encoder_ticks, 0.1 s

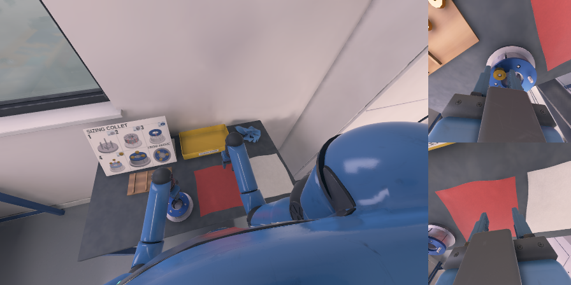R joints 7 1 110 0 -111 2, 430 -259 117, 0 1 -100, -15 -99 -1, 54. L joints -25 0 105 -1 -106 -27, 399 70 84, 0 2 -100, -79 -61 -1, 39. Torso joints 810. Base. Camera 98 -28 876, 54 -22 -81, -38 -92 0
2131,2056,3300,2052,790,2066,54,1762,2047,3242,2036,847,1738,39,810,0,0,2048

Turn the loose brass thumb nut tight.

2131,2056,3301,2052,790,2066,54,1763,2045,3245,2040,849,2037,39,810,0,0,2048
